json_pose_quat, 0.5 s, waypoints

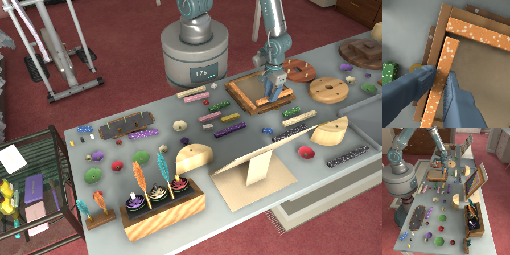R 467 187 38, 0 0 -100, -99 -16 0, 18. Base. Camera 1297 -355 860, -67 15 -73, 27 96 -5
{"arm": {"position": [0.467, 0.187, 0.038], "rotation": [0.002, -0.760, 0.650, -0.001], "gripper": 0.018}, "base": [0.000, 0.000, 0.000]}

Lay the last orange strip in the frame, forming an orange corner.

{"arm": {"position": [0.468, 0.178, 0.027], "rotation": [0.003, -0.760, 0.650, -0.001], "gripper": 0.012}}
